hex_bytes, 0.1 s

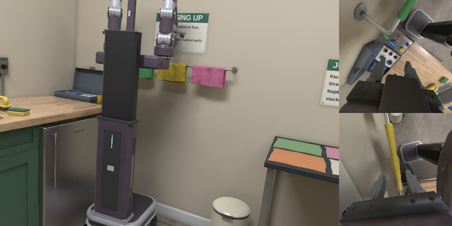R 3 -63 2063, 1 100 0, -42 0 -91, 54. L -438 -51 2204, -2 100 1, 3 1 -100, 54. Base. Camera 1270, 2 18 98, 100 -9 0

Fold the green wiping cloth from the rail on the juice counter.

7148028027FE7FF80D6C18DD8047E97FD8108C26C6800800800
